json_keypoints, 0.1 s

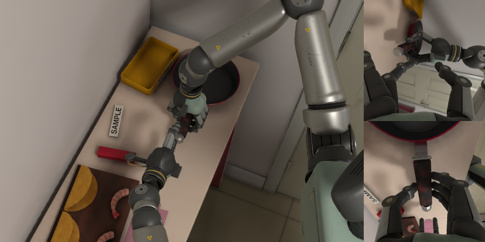R 400 -462 927, 0 1 -100, -95 32 0, 24, tips 0 -21 144, 23 21 146, 0 21 147, -23 21 147. L 435 -354 1012, -30 -92 -23, -6 -22 97, 44, tips 0 32 145, 23 -103 129, 0 -30 147, -23 -103 129. Base. Camera 487 479 2426, -4 -53 -85, -100 -3 7
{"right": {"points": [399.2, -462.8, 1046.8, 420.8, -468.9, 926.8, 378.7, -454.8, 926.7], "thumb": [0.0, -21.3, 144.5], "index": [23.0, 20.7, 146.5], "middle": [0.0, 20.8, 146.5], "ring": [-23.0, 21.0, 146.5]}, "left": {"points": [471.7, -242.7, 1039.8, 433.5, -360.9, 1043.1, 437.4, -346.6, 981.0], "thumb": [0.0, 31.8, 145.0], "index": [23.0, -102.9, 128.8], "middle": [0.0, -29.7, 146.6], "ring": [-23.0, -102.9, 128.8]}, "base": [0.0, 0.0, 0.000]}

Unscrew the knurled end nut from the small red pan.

{"right": {"points": [395.2, -474.7, 1063.2, 412.7, -471.4, 943.7, 384.9, -462.0, 943.5], "thumb": [0.0, 5.1, 132.2], "index": [23.0, 5.9, 141.6], "middle": [0.0, 6.0, 141.6], "ring": [-23.0, 6.0, 141.6]}, "left": {"points": [471.4, -242.6, 1040.2, 433.2, -360.6, 1043.3, 437.2, -346.4, 981.4], "thumb": [0.0, 31.7, 145.1], "index": [23.0, -103.7, 128.8], "middle": [0.0, -29.6, 146.7], "ring": [-23.0, -103.7, 128.8]}, "base": [0.0, 0.2, 0.000]}
